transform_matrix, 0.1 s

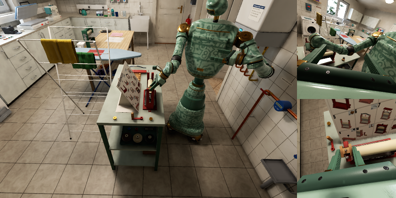R 625 -252 226, 29 -54 -79, -88 -48 0, 33. L 438 103 494, -21 -98 -7, -98 20 9, 110. Base. Camera 1402 141 834, -68 -36 -64, -49 87 2
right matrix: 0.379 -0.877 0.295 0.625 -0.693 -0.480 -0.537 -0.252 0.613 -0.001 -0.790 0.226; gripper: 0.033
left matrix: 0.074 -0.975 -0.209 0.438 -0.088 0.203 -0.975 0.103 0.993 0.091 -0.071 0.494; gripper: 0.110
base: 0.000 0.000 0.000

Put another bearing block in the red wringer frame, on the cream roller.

right matrix: 0.380 -0.876 0.295 0.625 -0.694 -0.482 -0.535 -0.251 0.611 -0.002 -0.792 0.196; gripper: 0.023
left matrix: 0.074 -0.975 -0.210 0.438 -0.088 0.203 -0.975 0.103 0.993 0.091 -0.071 0.494
